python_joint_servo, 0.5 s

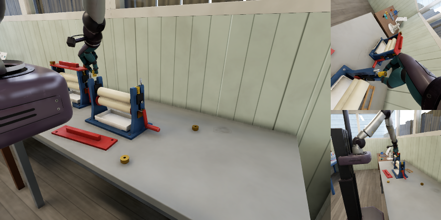R joints 0 47 38 102 25 6 -100, 505 327 237, 34 2 -94, 1 100 2, 5, tips 15 32 124, 16 59 125, 7 45 62, -10 43 56, -22 41 51. Torso joints 828. Base. Camera -14 -364 397, 79 47 -40, 52 -86 2
arm.servo_j([0.002, 0.815, 0.657, 1.786, 0.440, 0.108, -1.750])
arm.gripper.move(0.005)
arm.move_thumb(0.015, 0.032, 0.124)
arm.move_index(0.016, 0.059, 0.125)
arm.move_middle(0.007, 0.045, 0.062)
arm.move_ring(-0.010, 0.043, 0.056)
arm.move_little(-0.022, 0.041, 0.051)
torso.move(0.828)
base.move(0.000, 0.000, 0.000)

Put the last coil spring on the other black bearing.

arm.servo_j([0.037, 0.891, 0.697, 1.799, 0.408, 0.026, -1.785])
arm.gripper.move(0.000)
arm.move_thumb(0.016, 0.043, 0.121)
arm.move_index(0.018, 0.048, 0.122)
arm.move_little(-0.021, 0.041, 0.051)
